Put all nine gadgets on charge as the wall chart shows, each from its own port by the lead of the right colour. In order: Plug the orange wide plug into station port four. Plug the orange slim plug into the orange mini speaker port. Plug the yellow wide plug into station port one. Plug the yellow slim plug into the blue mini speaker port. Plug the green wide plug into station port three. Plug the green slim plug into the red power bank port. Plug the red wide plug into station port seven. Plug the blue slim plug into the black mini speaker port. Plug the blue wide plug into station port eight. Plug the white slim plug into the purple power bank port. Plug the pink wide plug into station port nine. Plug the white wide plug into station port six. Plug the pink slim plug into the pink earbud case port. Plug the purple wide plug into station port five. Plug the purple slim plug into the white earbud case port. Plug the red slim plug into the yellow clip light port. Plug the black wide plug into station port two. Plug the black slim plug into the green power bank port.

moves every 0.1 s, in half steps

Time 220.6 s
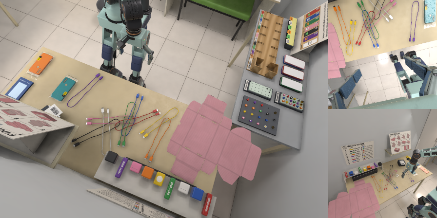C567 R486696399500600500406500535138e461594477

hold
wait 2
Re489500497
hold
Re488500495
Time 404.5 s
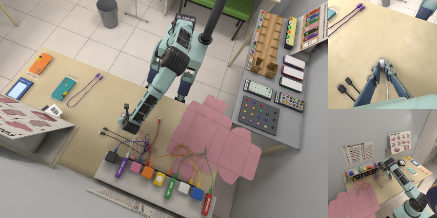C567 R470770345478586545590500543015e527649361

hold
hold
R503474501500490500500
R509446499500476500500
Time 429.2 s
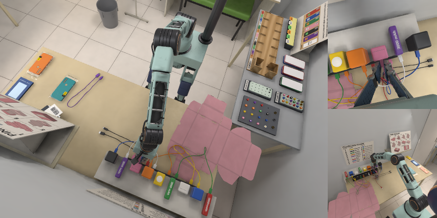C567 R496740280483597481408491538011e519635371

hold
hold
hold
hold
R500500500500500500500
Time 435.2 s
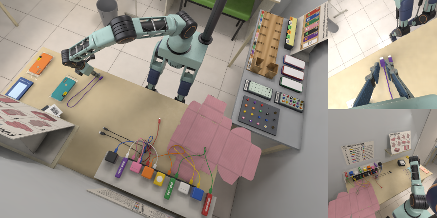C567 R418768415520594527581500441021e475651397

R500512500
R500512500
R500512500
R500510500
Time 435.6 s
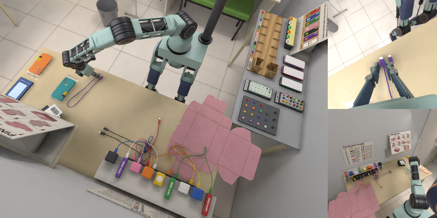C567 R418770415520594527581500441021e475652397

R500500500
hold
hold
hold
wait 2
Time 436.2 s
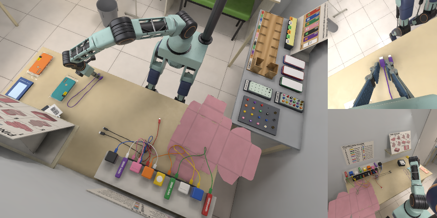C567 R418770415520594527581500441021e475652397

R500500500500500500479
hold
hold
hold
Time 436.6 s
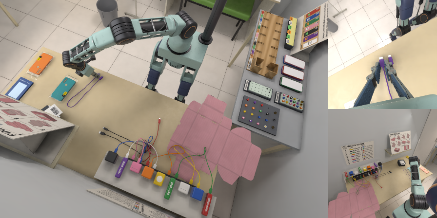C567 R418770415520594527581500441015e475652397

hold
hold
R507476492500492500500
R516450479500480500500
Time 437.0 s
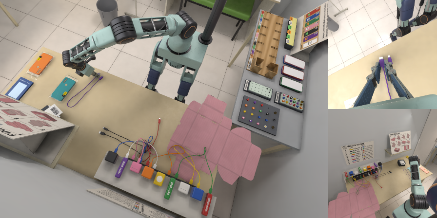C567 R419767414519594528583500444015e476650397

R530428464503460501500
R547422454502442499500
R556426449502430499500
R561432449501426497500
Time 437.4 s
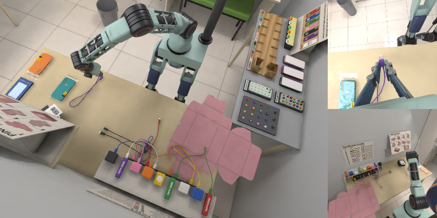C567 R430751404504594533599501487015e492632391

R564442447501426497500
R568450447502426499500
R575458443502424499500
R582464439503426498500e582438526
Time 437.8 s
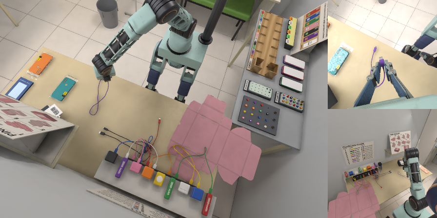C567 R446740393485594531590501543015e512615393

R585474435502426496500
R589482435501426497500
R591486434499426498500
R593488433499426498500
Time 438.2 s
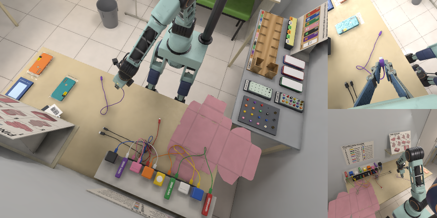C567 R466736378470594518552500585015e528604400

R594492432501426497500
R592494431502428499500
R596496426501430497500
R598498425501434497500
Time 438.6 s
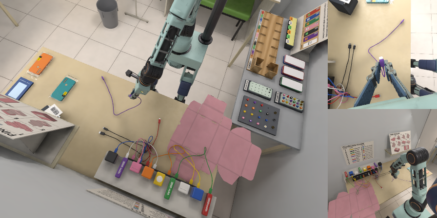C567 R487735363466594501500499600015e539599407

R597502423499436498500
R596504419499440498500
R595506420501442497500
R596506419501440497500
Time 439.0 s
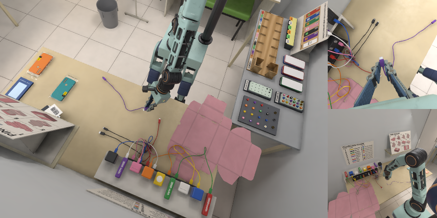C567 R508736346469594486455499589015e544599407

R595506420499440498500
R591506417499442498500
R583508408499446498500
R571512399499452498500
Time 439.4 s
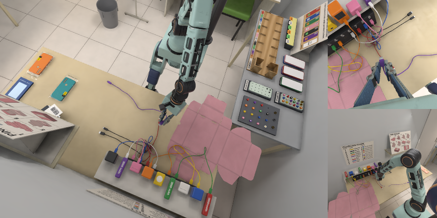C567 R527737328478594475423499563015e546602401

R547514390499462498500e477536440
R528516380499472498500e470546432
R510520377499480498500e465556428
R499522378497482499500
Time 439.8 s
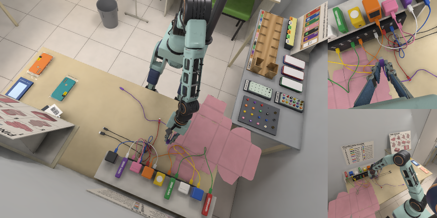C567 R534741302484595472411499546015e541612387

R491530380497484499500
R486542388497486499500
R480558410498492501500
R478566439497496502500
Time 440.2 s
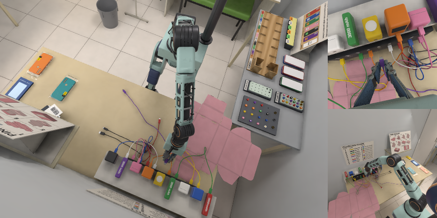C567 R532751280487595471408499538015e535629371

R481552463
R486530480
R490514490
R493512492
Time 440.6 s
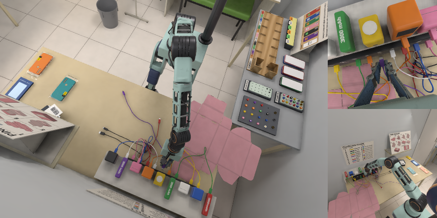C567 R529757276487594469407500538015e534636366

R495510496
R498506497
R499502498
R499502498
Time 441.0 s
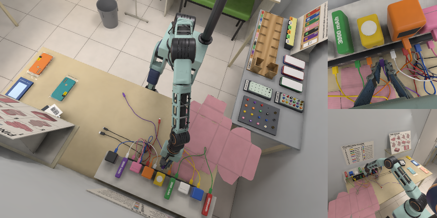C567 R529759275487594469408499538015e534638365

hold
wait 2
R499500498
R498498497
R497496495
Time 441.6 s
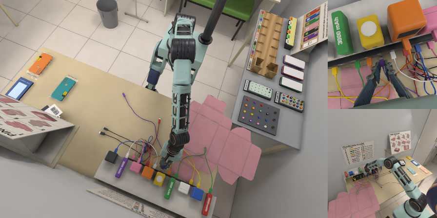C567 R528759275487594469408499538015e533638365

R497496495499500498500
R496498493
R495500491
R495500491
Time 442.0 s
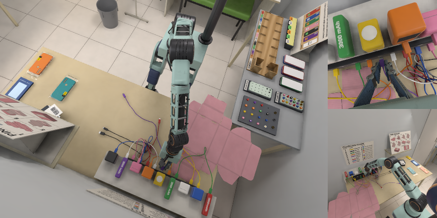C567 R528758273487594469408500538015e532639365

R495502491
R494502490
R493502488
R492502486
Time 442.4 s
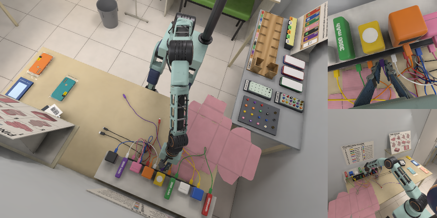C567 R527758272488594469408500538015e532640364

R492502482
R491502480
R492502482
R499502498498500501500
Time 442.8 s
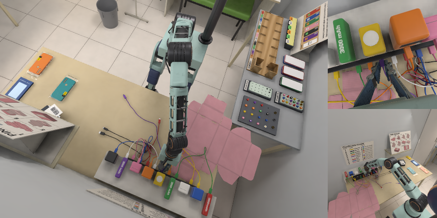C567 R527758271488595470407500538015e531642364

hold
hold
hold
hold
hold
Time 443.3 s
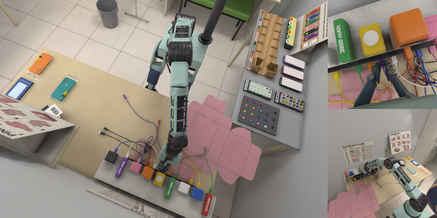C567 R527758271488594469407500538015e531641364

R497502499498500501514
R497502499498500501507
hold
hold
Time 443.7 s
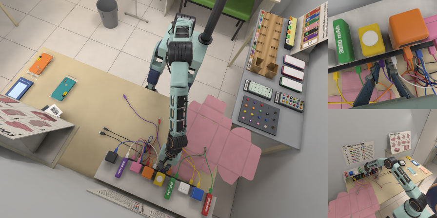C567 R526758271487594469407500538022e532641364

R505492509
R514480529
R522460550
R529440566
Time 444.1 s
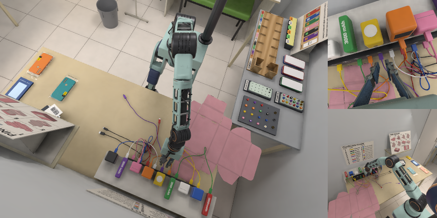C567 R530752279487594468407500538022e534634368

R532424576502502499500
R532414576502506499500
R516422579502516499500
R479446588502532499500
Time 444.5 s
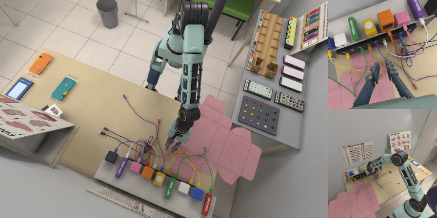C567 R534735296485594469411501545022e539615383

R446474594502546499500
R429492597502558499500
R424498600502564499500
R423500598502566499500
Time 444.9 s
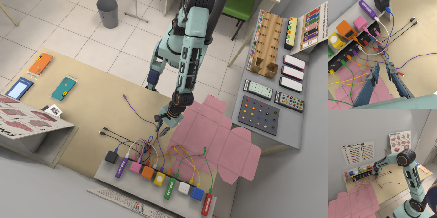C567 R518733317474594478438502578022e543606393

R421502599502566499500e502484524
R423502598501566502500e496488521
R424500597501566502500e496490516
R424500597503566501500
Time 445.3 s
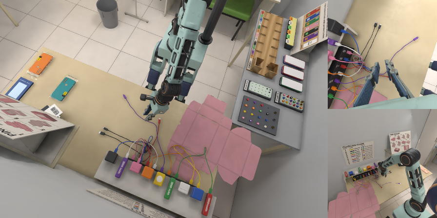C567 R501733338467594493483502599022e542603399

R423500598502566499500
R423502598500566500500
R424500597501564502500
R424500597503564501500
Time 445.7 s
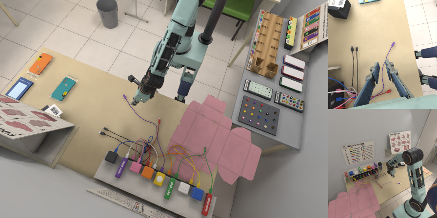C567 R484734359468594509532501595022e539602401

R428506595502564499500
R428516595500564500500
R437538583501562502500
R453574559501558502500
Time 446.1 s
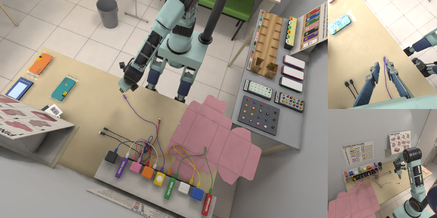C567 R469740377477594523572501569022e531605398

R474598531501544502500
R489600513501526502500
R498586504501512502500
R499562498500504500500
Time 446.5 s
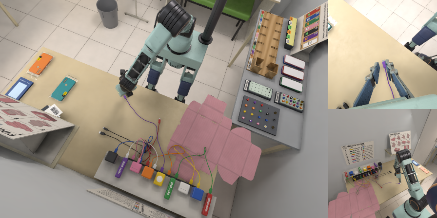C567 R467760380481594529584500554022e523619383

R501538497
R502518499
R502508499e494502501
hold
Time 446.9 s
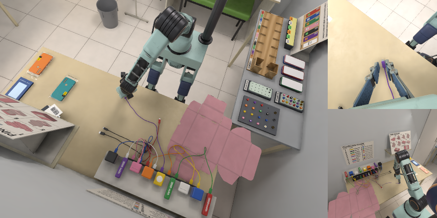C567 R467764380481594528584500555022e521623380

hold
R500500500
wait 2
R500502500
R502504499500502500500
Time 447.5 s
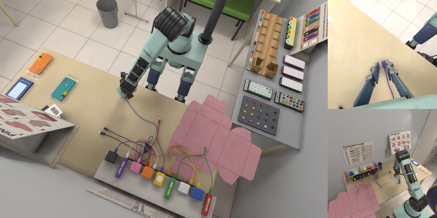C567 R467764380481594528584500555022e520623380

R501508497
R502508496500502500500
R503508498
R503508498501502502500
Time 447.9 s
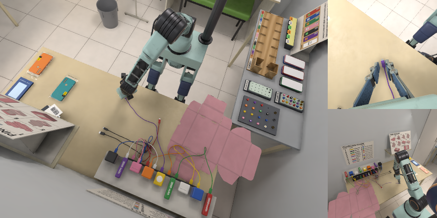C567 R468766379482594528585500553022e520624379

R502508499
R501508497500502500500
R501508497
R502510499
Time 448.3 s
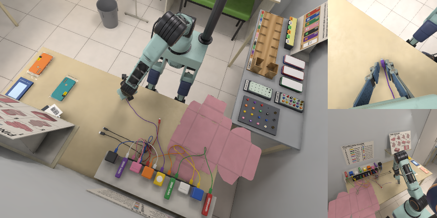C567 R468768379482594529585500552022e520626378

R502510499
R500510500
R500510500
R500512500
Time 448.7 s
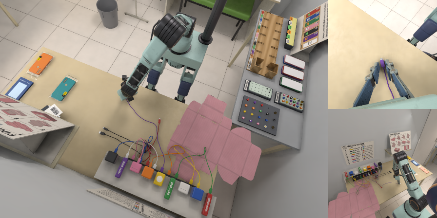C567 R468770379482594529585500552022e520627376

R500512500
R500500500
hold
hold
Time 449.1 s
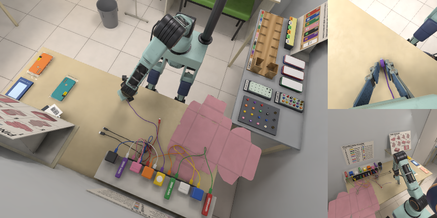C567 R468770379482594529585500552022e520627376

hold
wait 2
R498500501500500500478
hold
hold
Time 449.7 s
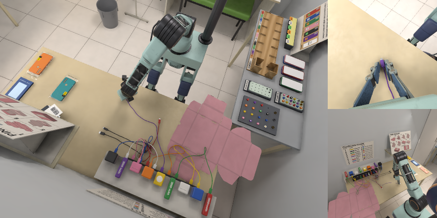C567 R468770379482594529585500552015e519627376

hold
hold
hold
hold
hold
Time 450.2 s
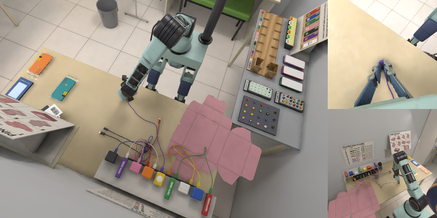C567 R468770379482594529585500552011e519627376

R511478491500496500500
R521452481500488500500
R542430469500476500500
R560420461502464499500
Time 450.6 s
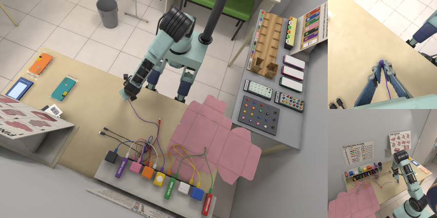C567 R473761375479594526580501560011e526620381

R576420456503454501500
R586426453502448499500
R590434452502446499500
R594438450502446499500
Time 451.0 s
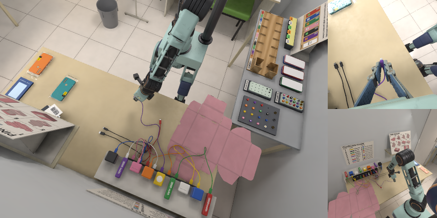C567 R491745366471594517552501585011e543607393

R600442449502446499500e540460565
R601450451502446499500
R603458447502446499500
R606466443502448499500
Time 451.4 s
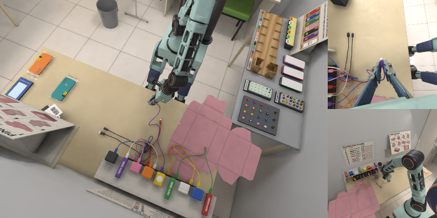C567 R513733355466594505513500599011e551600406

R609476441500450500500
R608484442499450498500
R608490440501450497500
R608492440501448497500
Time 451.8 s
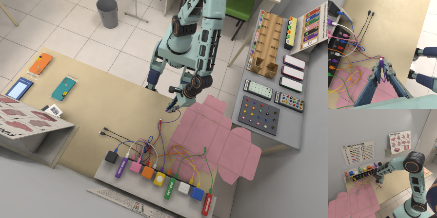C567 R537729343467594492475500597011e556599408

R609494441500450500500
R609496441499450498500
R606496436499450498500
R603498431499450498500
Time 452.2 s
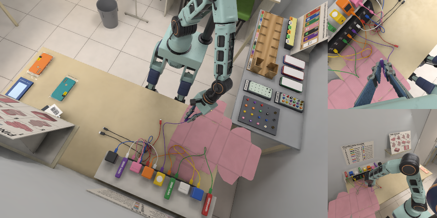C567 R561728330472594480441499580011e562601404

R598502422499452498500
R589506414499456498500
R573512402499458498500
R555516395499460498500
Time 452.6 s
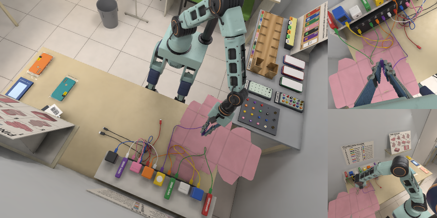C567 R581729312480594473417499556011e566609394

R524522387497466499500
R493524384497474499500
R455524394
R424524405497496499500
